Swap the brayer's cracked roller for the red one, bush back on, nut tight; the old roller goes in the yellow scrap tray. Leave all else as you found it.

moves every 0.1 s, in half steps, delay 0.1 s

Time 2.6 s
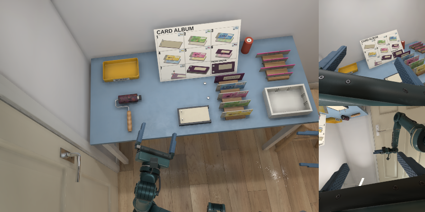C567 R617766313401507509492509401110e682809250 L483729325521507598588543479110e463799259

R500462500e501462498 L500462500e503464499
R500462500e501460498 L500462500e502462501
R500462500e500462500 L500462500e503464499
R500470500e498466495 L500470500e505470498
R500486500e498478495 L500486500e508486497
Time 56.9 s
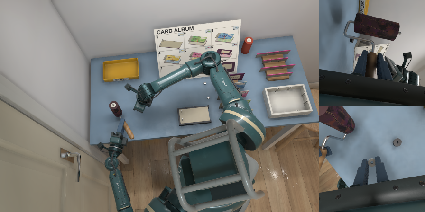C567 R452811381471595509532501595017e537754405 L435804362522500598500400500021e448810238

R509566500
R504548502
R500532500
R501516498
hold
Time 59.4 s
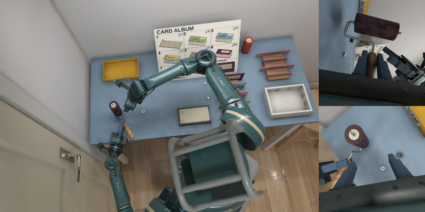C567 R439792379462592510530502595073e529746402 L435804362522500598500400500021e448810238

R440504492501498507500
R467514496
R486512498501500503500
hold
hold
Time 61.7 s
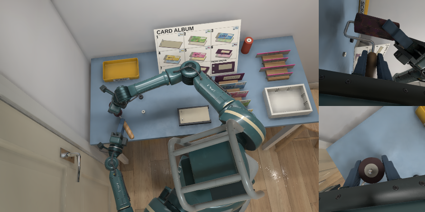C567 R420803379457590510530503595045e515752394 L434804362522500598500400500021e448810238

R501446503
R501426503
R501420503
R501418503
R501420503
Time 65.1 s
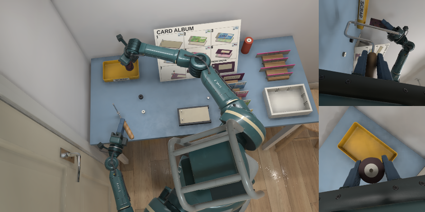C567 R435797442464589526559500581045e524748400 L434804362522500598500400500021e448811238

R497558516
R498566514
R500552511
R500536504
R500524500
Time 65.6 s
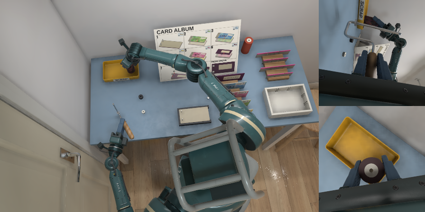C567 R435811445464589526559500581045e521754398 L435804362522500598500400500021e448811238

hold
hold
R500500500
hold
R500500500500500500517
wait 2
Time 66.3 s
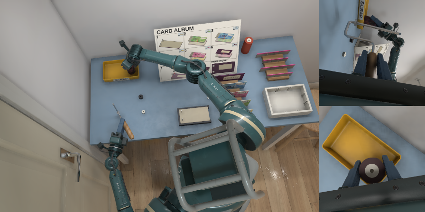C567 R435813445464589526559500581052e521756397 L434804362522500598500400500021e448811238

hold
R503496499
R509478493
R518458488
R522448485
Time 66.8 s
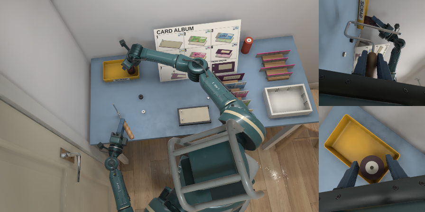C567 R436809444464589526559500581062e523755398 L434804362522500598500400499021e448811238

R522448484500500500508 L500496500
R526446474 L500484500
R534446462498502499500 L500468500
R543444451e552482520 L500456500
R553444444499502497500 L500454500
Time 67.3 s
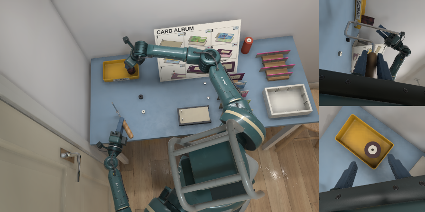C567 R444794437464589527560500580070e535748405 L435799362522500598500400500021e446809237

R565446445499504497500 L499454502
R571452452498504499500 L500462500e482486501
R570464465 L500478500e491494500
R562474477498502499500 Le497498501
R538486488
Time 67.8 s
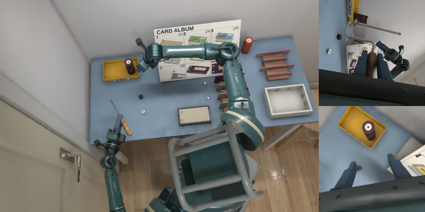C567 R462781424465590528562500579070e553743409 L435790362522500598500400500021e439806237

hold
hold
hold
hold
hold
R500500500 B499499499
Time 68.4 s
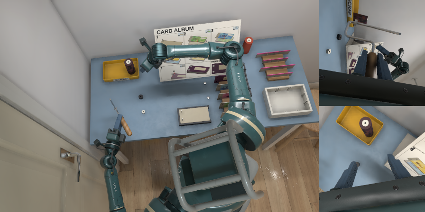C567 R465780423466590527562500578070e557743409 L435790362522500598500400500021e439806237

B496496498
B493492497
B490488496
B487484494
B483480492
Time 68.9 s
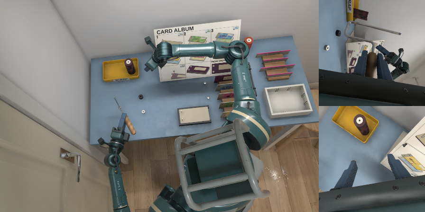C567 R472780425466590528563500578070e563743409 L441790364523500597500400500021e443806238

B480476491
B478473490
B476471489
L500500500498500499500 B473469488
B472467488
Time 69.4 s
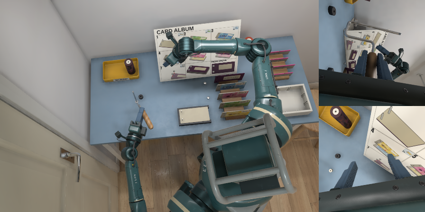C567 R496780430467590529566500575070e585743411 L463790371527500596500400500021e459806244

B471465487
B470464486
B469464486
B469464486
B469464486
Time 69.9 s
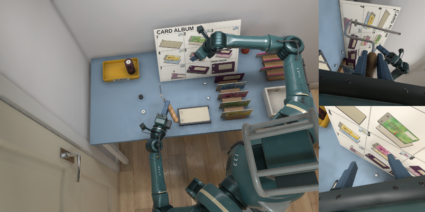C567 R530780436469590531570500572070e617743412 L494790378532500595500400500021e482805252

B470465486
B471466487
B473467488
B475470489
B477473490
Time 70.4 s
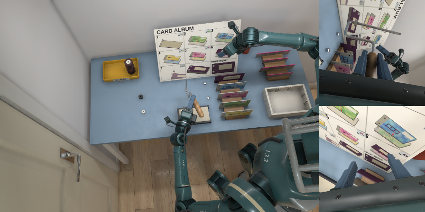C567 R563780439470590532573500568070e649743411 L523790384537500593500400500021e506805258

B479475491
B482479492
B485483493
B489486494
B492490496
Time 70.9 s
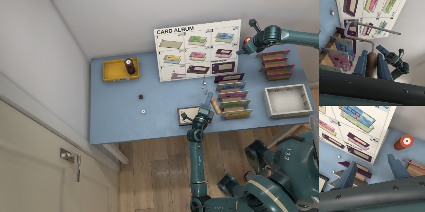C567 R583780441471590533576500566070e670743410 L542790386539500592500400500021e522805262

B495494498
hold
hold
hold
hold
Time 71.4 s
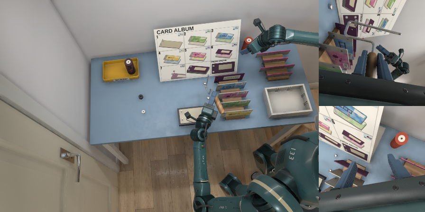C567 R587780441471590533576500565070e675743409 L545790387540500592500400500021e526805263

hold
R523510512
R547520527498502499500
R553532543
R546540555
R535546561500502500500
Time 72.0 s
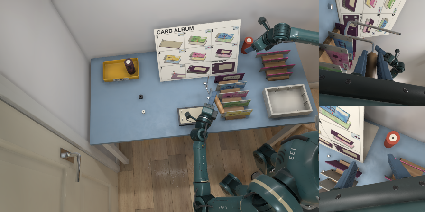C567 R595784446472590533576500564070e681745408 L546790387540500592500400500021e526805263

R524548565501504498500
R513548560
R504542552500502500500
R499532537
R496522524
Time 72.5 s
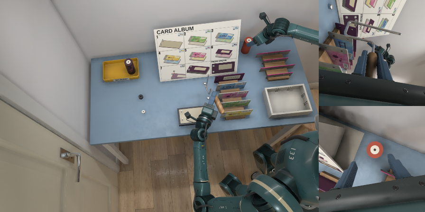C567 R601797463473591533578500563070e680749408 L546790387540500592500400500021e526805263

R499512513
hold
hold
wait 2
R498500499
R497500501
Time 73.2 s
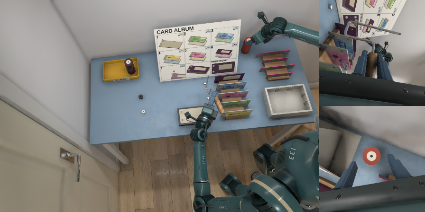C567 R600800466473590533578500563070e678750408 L546790387540500592500400500021e526805263

hold
hold
hold
R495520507
R490538513
R488548517
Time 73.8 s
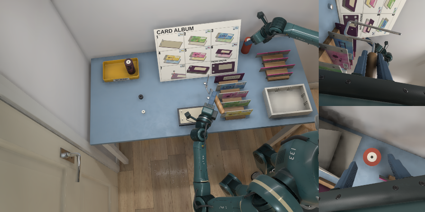C567 R600802467473590533578500563070e677751409 L546790387540500592500400500021e526805263

R487548516
R490540513
R493528510500500500460
R496514505500502500460
R497504501500502500460
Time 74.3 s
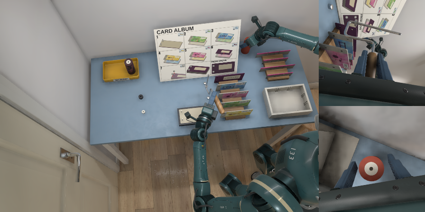C567 R597813471473590533578500563069e671756409 L546790387540500592500400500021e526805263

R500500500500500500460
R502500501500500500460
R500500500500500500460
R500500500500500500490
R500500500500500500490
R500500500500500500490
hold
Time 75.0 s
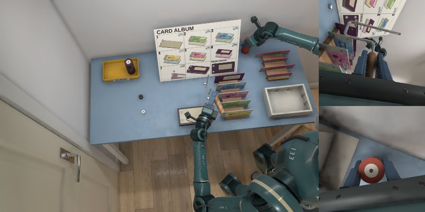C567 R596814471473591533578500562045e671756409 L546790387540500592500400500021e526805263

hold
R502470496500498500500
R503440493500496500500
R503416484500494500500
R504408471500490500500
R501408457500490500500
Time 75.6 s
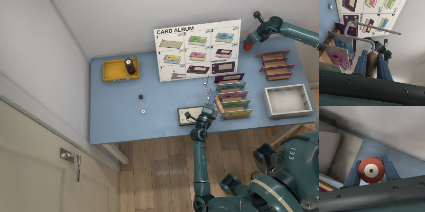C567 R597800468472591532576500565045e674752409 L546790387540500592500400500021e526805263

R497416442498490499500
R489426430499490497500
R480438421500490500500
R467448416500490500500e496476500
R460458417498490499500e486478503
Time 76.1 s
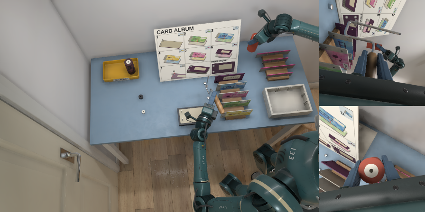C567 R594780450470591529569500572045e679744409 L546790387540500592500400500021e526805263

R455468424498490499500e474482504
R456476435500490500500
R473486462
hold
hold
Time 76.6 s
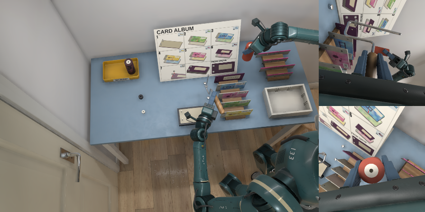C567 R584773434468591527564499577045e674740409 L545790387540500592500400500021e526805263

R500500500
hold
B502503501
B506507503
B510511504
B513515506
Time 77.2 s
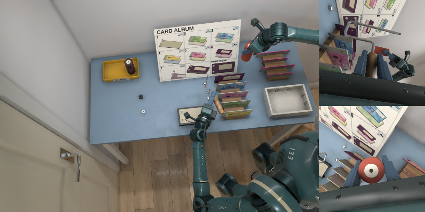C567 R582773434468591527563500577045e672740410 L544790387540500592500400500021e524805262

B516519507
B519523509
B522526510
B525529511
B527532512
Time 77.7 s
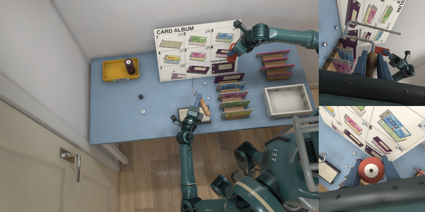C567 R563773433467591526561500579045e653740411 L526790384537500593500400500021e510805259

B528534513
B529536514
B531537515
B531537515
B531536514
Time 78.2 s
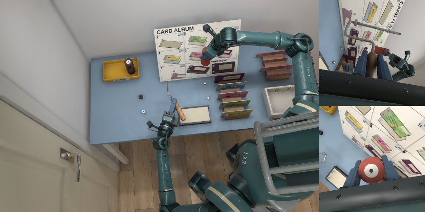C567 R530773430466591524557500582045e621740413 L496790379532500595500400500021e487805254

B530536513
B529535513
B528533513
B526531513
B523528511
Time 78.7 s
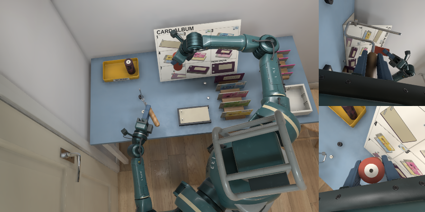C567 R497773425465591522552500585045e589740412 L465790372527500596500400500021e463805247

B521525509
B518521508
B515517507
B512514506
B508509504
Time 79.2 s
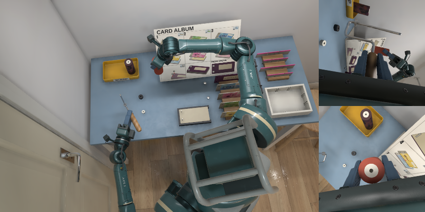C567 R474773420464591521549500587045e567740411 L445790367523500597500400500021e447805241

B504505502
hold
hold
hold
hold
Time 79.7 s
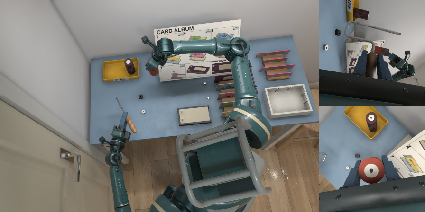C567 R470773419464591521549500587045e563740411 L441790366523500597500400500021e444805240

hold
R481494474500496500500 L499516497
R460490448497494501500 L500534496
R445486435497492501500 L498544495
R440488432499490502500 L498546495
